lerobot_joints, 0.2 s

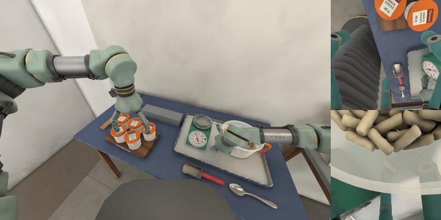R joints 88 58 -113 128 -156 86 66, 451 -297 807, 36 -11 -93, -91 16 -37, 90, tips 0 -117 122, 18 11 147, -18 10 147. L joints 112 34 -96 115 -105 107 40, 421 126 1029, 0 0 -100, 100 -9 0, 119, tips 0 68 147, 59 -33 147, -59 -34 147. Torso joints 322. Base. Head 0 40. Camera 111 -1 1366, 76 0 -65, 0 -100 0
{"right_j1.pos": 87.6, "right_j2.pos": 57.7, "right_j3.pos": -113.0, "right_j4.pos": 127.5, "right_j5.pos": -155.6, "right_j6.pos": 86.3, "right_j7.pos": 65.9, "right_grip.pos": 63, "right_thumb_x.pos": 0.0, "right_thumb_y.pos": -117.3, "right_thumb_z.pos": 122.1, "right_index_x.pos": 18.2, "right_index_y.pos": 10.6, "right_index_z.pos": 146.7, "right_middle_x.pos": -17.9, "right_middle_y.pos": 10.2, "right_middle_z.pos": 146.8, "left_j1.pos": 112.4, "left_j2.pos": 33.9, "left_j3.pos": -96.1, "left_j4.pos": 114.6, "left_j5.pos": -104.6, "left_j6.pos": 106.9, "left_j7.pos": 40.3, "left_grip.pos": 84, "left_thumb_x.pos": 0.0, "left_thumb_y.pos": 67.6, "left_thumb_z.pos": 146.6, "left_index_x.pos": 58.8, "left_index_y.pos": -33.4, "left_index_z.pos": 146.7, "left_middle_x.pos": -58.8, "left_middle_y.pos": -33.6, "left_middle_z.pos": 146.5, "t1.pos": 322.3, "forward.pos": 0.0, "left.pos": 0.0, "turn_left.pos": 0.0, "pan.pos": 0.0, "tilt.pos": 40.1}

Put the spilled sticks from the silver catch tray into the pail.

{"right_j1.pos": 87.2, "right_j2.pos": 57.6, "right_j3.pos": -113.1, "right_j4.pos": 127.1, "right_j5.pos": -155.9, "right_j6.pos": 86.0, "right_j7.pos": 66.0, "right_grip.pos": 63, "right_thumb_x.pos": 0.0, "right_thumb_y.pos": -117.4, "right_thumb_z.pos": 122.1, "right_index_x.pos": 18.3, "right_index_y.pos": 10.6, "right_index_z.pos": 146.6, "right_middle_x.pos": -17.7, "right_middle_y.pos": 10.8, "right_middle_z.pos": 146.6, "left_j1.pos": 112.4, "left_j2.pos": 33.9, "left_j3.pos": -96.1, "left_j4.pos": 114.7, "left_j5.pos": -104.6, "left_j6.pos": 106.9, "left_j7.pos": 40.3, "left_grip.pos": 84, "left_thumb_x.pos": 0.0, "left_thumb_y.pos": 67.8, "left_thumb_z.pos": 146.6, "left_index_x.pos": 59.0, "left_index_y.pos": -33.7, "left_index_z.pos": 146.6, "left_middle_x.pos": -59.1, "left_middle_y.pos": -33.9, "left_middle_z.pos": 146.5, "t1.pos": 322.3, "forward.pos": 0.0, "left.pos": 0.0, "turn_left.pos": 0.0, "pan.pos": 0.1, "tilt.pos": 40.1}
